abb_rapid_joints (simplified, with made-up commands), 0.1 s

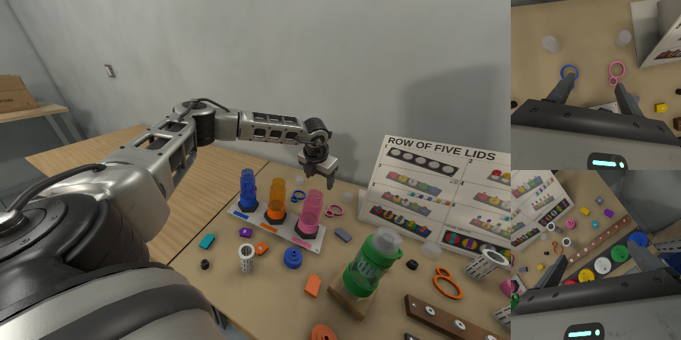R joints 128 73 -103 112 -94 87 47, 461 -359 1109, 49 -9 -86, -17 -99 0, 110. L joints 95 44 -102 85 -100 62 37, 593 235 927, 41 -6 -91, -13 -99 0, 74. Torso joints 385. Base. Head 44 33. Camera 104 62 1278, 60 58 -55, 70 -71 0
T_ROB_R: MoveAbsJ [127.5,73.2,-103.3,111.6,-94.1,86.9,46.8], v10, fine, tool0;
T_ROB_R: g_MoveTo 110.0;
T_ROB_L: MoveAbsJ [95.4,44.2,-102.2,85.2,-100.0,61.8,37.3], v10, fine, tool0;
T_ROB_L: g_MoveTo 74.0;
Set_torso [384.9];
Set_base [0.0,0.0,0.0];
Set_head [44.4,33.4];

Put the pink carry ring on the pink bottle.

T_ROB_R: MoveAbsJ [127.5,73.2,-103.3,111.5,-94.0,86.9,46.8], v10, fine, tool0;
T_ROB_L: MoveAbsJ [91.2,30.0,-101.6,68.3,-95.3,64.6,33.4], v800, fine, tool0;
